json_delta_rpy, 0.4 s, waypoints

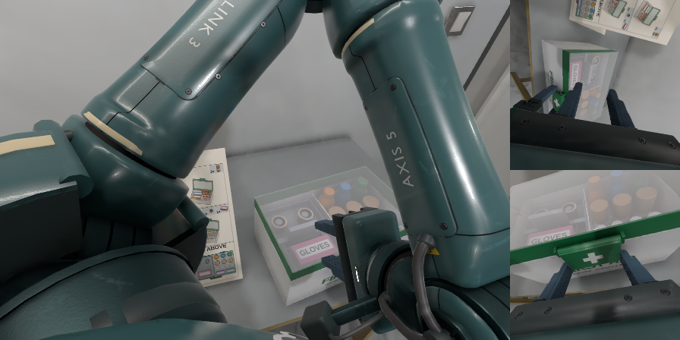R 404 96 99, 30 76 -58, 93 -37 0, 78. L 295 139 249, 32 64 -69, 31 62 72, 42. Base. Head 48 41. Camera 85 63 562, 50 56 -66, 74 -67 0

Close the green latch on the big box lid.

{"right": {"position": {"x": -0.2, "y": 4.0, "z": -3.4}, "rotation": {"roll": 6.4, "pitch": -2.6, "yaw": -0.2}, "grip": 0.67}, "left": {"position": {"x": 0.3, "y": -0.2, "z": -0.1}}, "base": {"forward": 0.1, "left": -0.1, "turn_left": 0.0}, "head": {"pan": -0.5, "tilt": 0.1}}
